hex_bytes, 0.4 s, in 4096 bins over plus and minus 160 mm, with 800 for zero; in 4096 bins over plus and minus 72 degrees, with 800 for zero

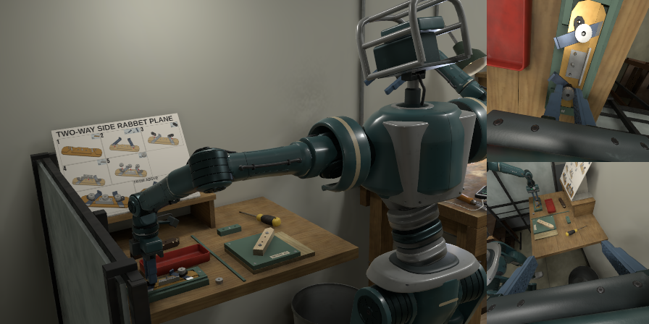R 450 259 1781, -79 58 -22, -36 -14 92, 110. L -279 664 1251, 0 100 0, 48 -1 -88, 20. Base. Camera 714, -1 27 96, 100 5 0

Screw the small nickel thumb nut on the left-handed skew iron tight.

8008008008008008000008008058018037FFD4FFFF800800800
